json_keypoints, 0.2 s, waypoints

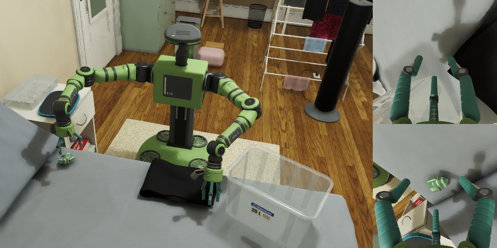R 525 -451 124, 0 0 -100, 98 -18 0, 102. L 657 268 83, 47 4 -88, -43 -86 -27, 60. Camera 1692 280 1222, -80 -11 -58, -18 98 6
{"right": {"points": [525.0, -451.5, 243.6, 465.2, -440.3, 123.6, 585.2, -462.1, 123.7]}, "left": {"points": [600.6, 262.7, 188.9, 639.7, 233.5, 72.3, 674.1, 302.1, 93.9]}}

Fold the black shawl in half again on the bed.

{"right": {"points": [524.8, -451.6, 243.8, 465.0, -440.4, 123.7, 585.0, -462.2, 123.9]}, "left": {"points": [588.7, 261.5, 204.8, 627.6, 227.4, 88.4, 655.0, 306.4, 105.7]}}
